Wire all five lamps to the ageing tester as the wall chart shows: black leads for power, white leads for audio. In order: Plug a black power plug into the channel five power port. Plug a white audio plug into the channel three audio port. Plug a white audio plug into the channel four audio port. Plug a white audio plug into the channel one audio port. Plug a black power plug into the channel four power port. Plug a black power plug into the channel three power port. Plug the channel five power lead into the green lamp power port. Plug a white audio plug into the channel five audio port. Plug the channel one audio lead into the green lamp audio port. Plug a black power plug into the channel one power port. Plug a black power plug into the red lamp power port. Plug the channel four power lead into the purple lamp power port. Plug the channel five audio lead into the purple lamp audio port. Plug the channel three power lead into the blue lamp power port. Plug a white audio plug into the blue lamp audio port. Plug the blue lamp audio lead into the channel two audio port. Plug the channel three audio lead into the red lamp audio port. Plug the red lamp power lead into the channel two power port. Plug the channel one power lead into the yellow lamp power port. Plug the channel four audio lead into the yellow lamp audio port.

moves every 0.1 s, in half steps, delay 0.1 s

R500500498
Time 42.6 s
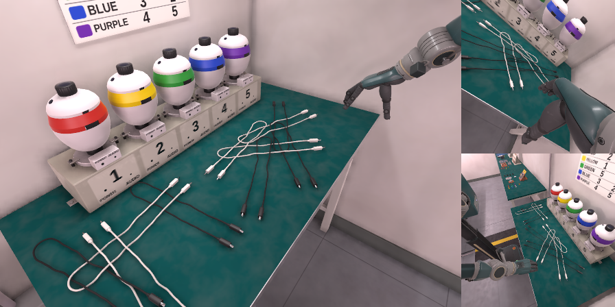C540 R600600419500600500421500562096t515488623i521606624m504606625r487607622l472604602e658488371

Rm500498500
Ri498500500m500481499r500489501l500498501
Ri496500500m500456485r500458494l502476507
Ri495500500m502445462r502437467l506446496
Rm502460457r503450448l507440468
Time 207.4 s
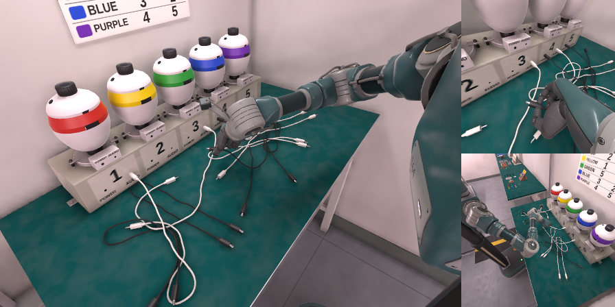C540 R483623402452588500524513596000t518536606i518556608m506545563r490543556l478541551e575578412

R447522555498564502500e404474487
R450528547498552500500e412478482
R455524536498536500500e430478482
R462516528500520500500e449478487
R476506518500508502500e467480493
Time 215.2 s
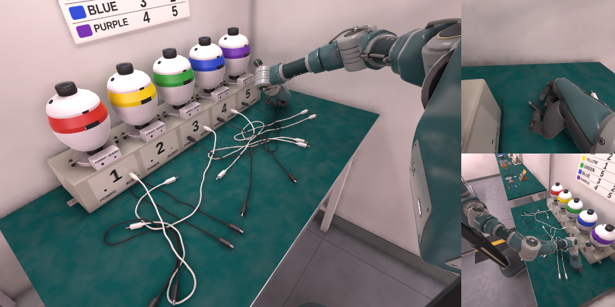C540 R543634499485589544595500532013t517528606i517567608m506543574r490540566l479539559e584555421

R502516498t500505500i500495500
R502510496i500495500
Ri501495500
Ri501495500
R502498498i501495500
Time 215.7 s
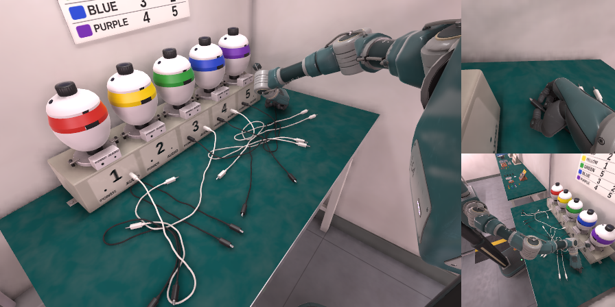C540 R543638499485589544595500532005t517532606i518561608m506543574r490540566l479539559e582557421

Rt500502500i500495500
Rt501500499i500498498
Rt501505497i501495496m500500498r500500498l500500498
Rt501509495i502491494m500500497r500500497l501500497
R502494496t501510495i502491495m500500497r500500497
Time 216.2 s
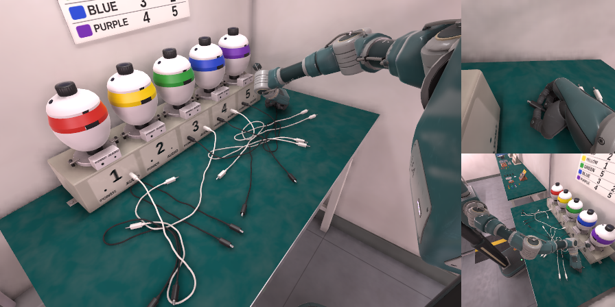C540 R543638499485589544595500532001t518534605i519557607m506543573r490540565l479539558e582557421

R502482496t501510496i502490496m500500497r500500497l501501497
R502466498i502490495m500500497r500500497
R502446498t501511495i501489494m500500497r500500497l500500498
R500436498m500500497r500500497l500500498
R500452498
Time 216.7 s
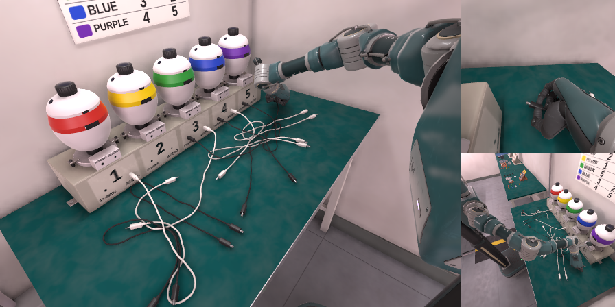C540 R543630499485589544595500532001t517534606i518557608m506544568r490540560l479540554e584555422

R500478496t502512494i502489494m500500497r500501497l500501498
hold
Rm500500497l500501498
hold
Rm500501498r500501499l500501499
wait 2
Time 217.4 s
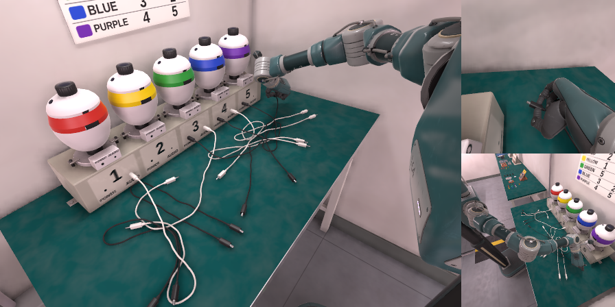C540 R543626499485589544595500532001t517534606i518557608m506544563r490542557l478542551e587552422

R493476487t503518490i504483489m500500501r499501500
R481456470t504523485i505478484
R458448438500496502500t504524484i505478483
R439460409500490502500t504525483i506477482m500501499r500501499
R425470390498484502500
R419474385498482504500
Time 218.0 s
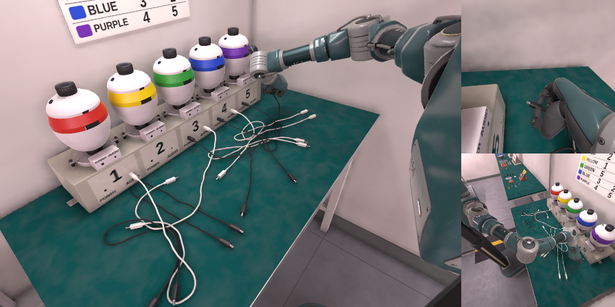C540 R536618489483588544594500535001t517535606i519556608m506545563r490543556l478542551e590549422

R419478383496480504500
R419480381496478504500
R419480381496476504500
R417480383496474504500e460502500
R417482383496474504500e450502499
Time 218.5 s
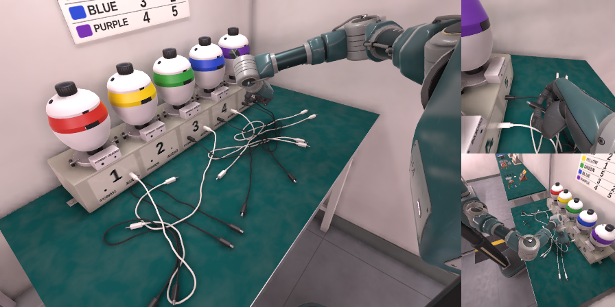C540 R516613460473589538586504551001t517535606i518556609m506545562r490543556l478542551e586549423

R417482385496474502500
R417482385496476502500
R413482388496476502500
R410484394496478504500
R409486408496482502500
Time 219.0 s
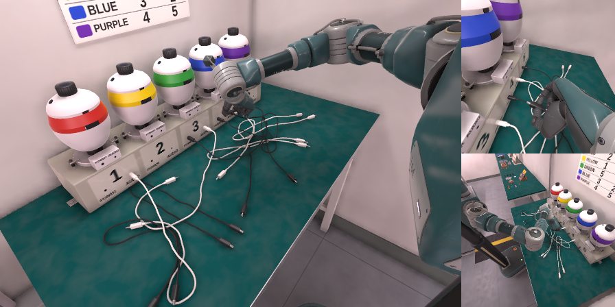C540 R494608432464589529573508568001t517535606i518556609m506545562r490543556l478542551e570551421

R417496452496486502500
R425504495498490502500
R444508525500494502500
R460506526500496500500
R481502516
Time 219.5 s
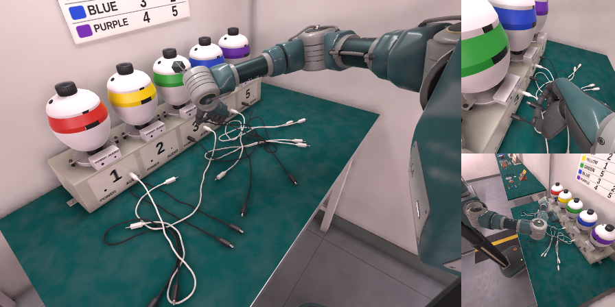C540 R474608422459589522565511575001t517535606i518556609m506545562r490543556l478542551e554553416

hold
hold
hold
R500498496
R494498501
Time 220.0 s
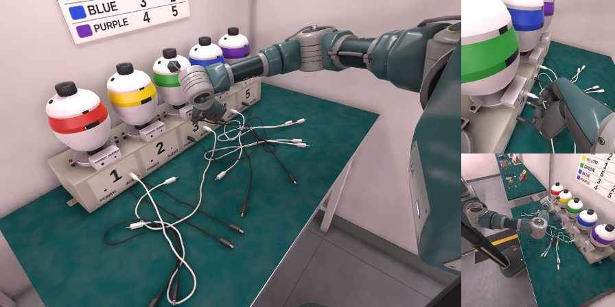C540 R472608424459589522564511576001t517535606i518556609m506545562r490543556l478542551e553553416

R483496508498502500500
R479496510498504498500
R483496508
R488498505
R490498505
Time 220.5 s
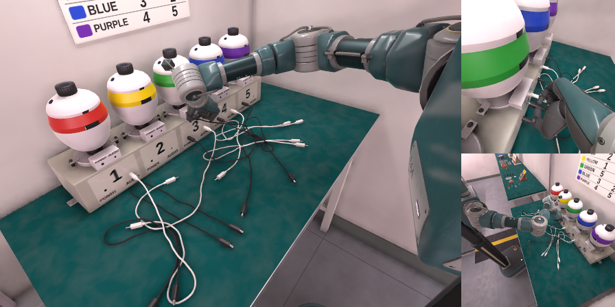C540 R468608427461589522565511575001t517535606i518556609m506545562r490543556l478542551e550553414

R494498503
hold
hold
hold
hold
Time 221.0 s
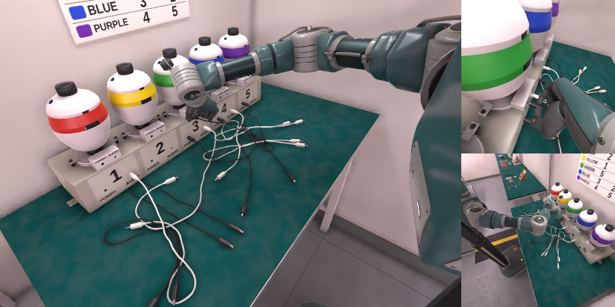C540 R467608427461589522565511575001t517535606i518557609m506545562r490543556l478542551e549553414

R496498500
R492498505
R489498507
R487498507
R487498507
R486496505
